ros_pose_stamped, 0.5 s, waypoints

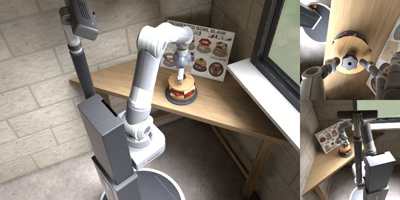R 499 191 144, 0 0 -100, 75 67 0, 58, tips 0 -42 176, 30 122 159, 0 39 178, -30 125 157. Base. Camera -348 -732 1355, 37 55 -75, 79 -61 -6
pose: {position: {x: 0.4993, y: 0.1909, z: 0.1441}, orientation: {x: -0.409, y: -0.913, z: 0.001, w: 0.002}}
gripper: {position: 0.0579}
thumb: {thumb_x: 0.0000, thumb_y: -0.0420, thumb_z: 0.1762}
index: {index_x: 0.0303, index_y: 0.1221, index_z: 0.1594}
middle: {middle_x: 0.0000, middle_y: 0.0391, middle_z: 0.1775}
ring: {ring_x: -0.0303, ring_y: 0.1249, ring_z: 0.1568}
base: {forward: 0.0000, left: 0.0000, turn_left: 0.000}

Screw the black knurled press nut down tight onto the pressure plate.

pose: {position: {x: 0.4992, y: 0.1908, z: 0.1443}, orientation: {x: -0.410, y: -0.912, z: 0.001, w: 0.002}}
gripper: {position: 0.0466}
thumb: {thumb_x: 0.0000, thumb_y: -0.0383, thumb_z: 0.1760}
index: {index_x: 0.0303, index_y: 0.1242, index_z: 0.1572}
middle: {middle_x: 0.0000, middle_y: 0.0351, middle_z: 0.1778}
ring: {ring_x: -0.0303, ring_y: 0.1250, ring_z: 0.1567}
